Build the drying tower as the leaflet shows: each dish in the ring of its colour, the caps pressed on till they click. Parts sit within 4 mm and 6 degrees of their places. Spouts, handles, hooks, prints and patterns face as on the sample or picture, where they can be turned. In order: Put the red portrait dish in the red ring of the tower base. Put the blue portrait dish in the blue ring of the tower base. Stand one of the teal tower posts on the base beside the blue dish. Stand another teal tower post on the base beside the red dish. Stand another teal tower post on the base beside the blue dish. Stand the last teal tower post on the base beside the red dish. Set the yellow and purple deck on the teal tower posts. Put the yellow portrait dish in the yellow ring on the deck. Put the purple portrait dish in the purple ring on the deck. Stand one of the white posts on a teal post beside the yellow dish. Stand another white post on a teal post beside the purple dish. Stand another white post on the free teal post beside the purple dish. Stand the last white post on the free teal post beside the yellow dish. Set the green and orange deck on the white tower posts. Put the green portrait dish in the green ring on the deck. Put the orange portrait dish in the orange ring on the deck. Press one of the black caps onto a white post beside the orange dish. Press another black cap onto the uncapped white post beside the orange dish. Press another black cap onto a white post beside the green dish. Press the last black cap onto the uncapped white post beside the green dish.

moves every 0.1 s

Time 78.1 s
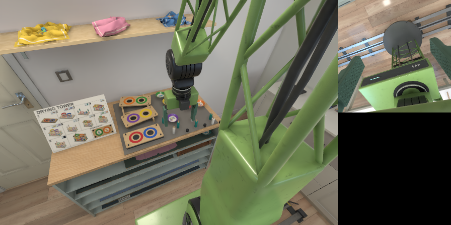C544 R514618352500600500596500528104e534465282

hold
R500502503
R500506508500499500500
R500512517500496500500
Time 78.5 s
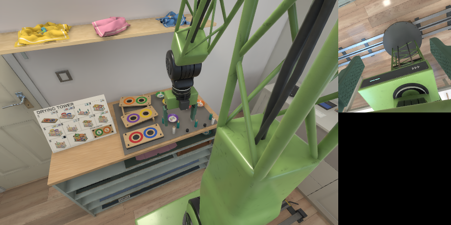C544 R514619354500600500596500529104e533465284

R499519526500494500500
R499525534500494500500
R499529540500493500500
R500530542500492500500
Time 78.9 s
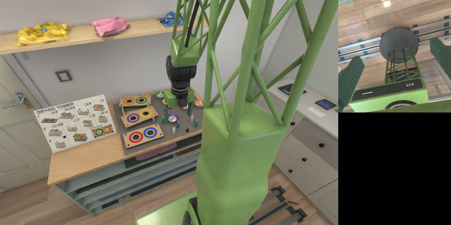C544 R514631370500600499592500540104e528469308

R500531543501492500500
R500531543501492500500
R499530542500491500500
R499530543501491500500
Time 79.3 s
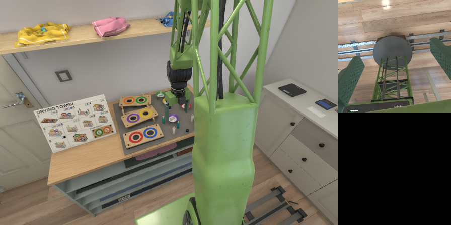C544 R513645389500600499586500551104e524477335

R500530542501492500500
R500530542501492500500
R499531543501492500500
R499529540500493500500
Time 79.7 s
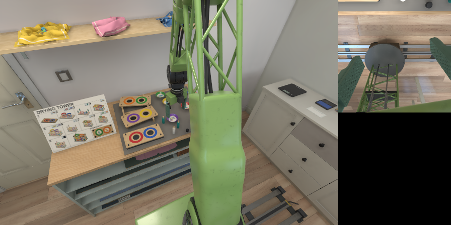C544 R513659408500600499579500562104e521489358

R499525536500493500500
R500519527501494500500
R500513517501497500500
R500506508
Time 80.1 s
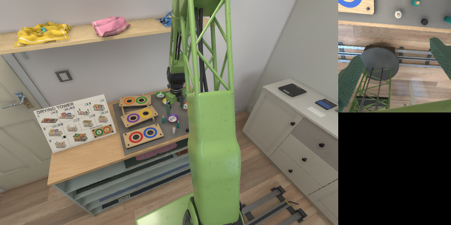C544 R513666419500600499574500567104e520497371

R500502503
hold
R500499500500499500500
hold
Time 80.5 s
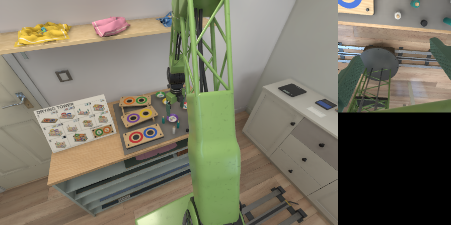C544 R513666419500600499574500567104e520498372

R500500500
B500495500
B500484500
B500469500
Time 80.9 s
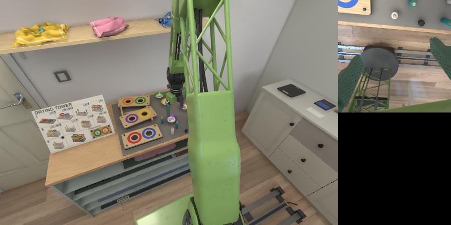C544 R513666419501600499574500567104e521498372

B499457500
B499452500
B500453500
B500461500
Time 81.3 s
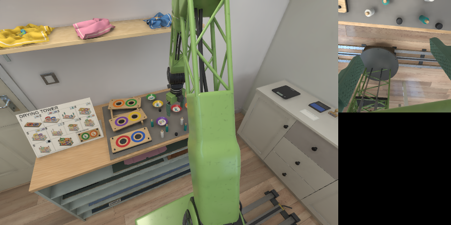C544 R513666419500600499574500567104e518498371

B500474500
B500489500
hold
hold
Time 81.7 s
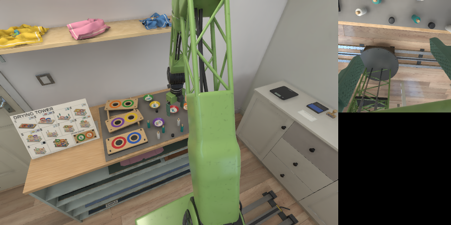C544 R513666419500600499574500567104e521498372

hold
hold
hold
R500504505500499500500
R500508512500498500500
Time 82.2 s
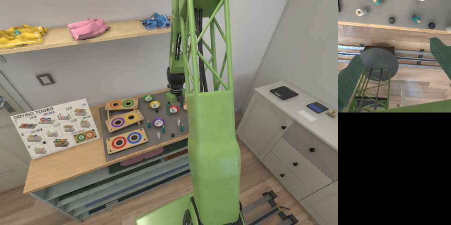C544 R513667420500600499573500568104e520498373

R500516522500496500500
R500523530500494500500
R499528539500493500500
R499531542500492500500
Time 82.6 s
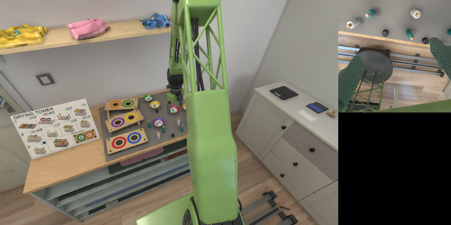C544 R513676433500600499568500574104e520508385

R500531543501491500500
R500532544501491500500
R499532544501492500500
R499532544501492500500
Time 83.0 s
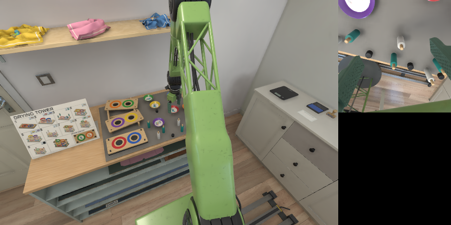C544 R513690452500600499557500582104e519524401

R500531544500492500500
R500531544500492500500
R500532543501492500500
R500533541501492501500
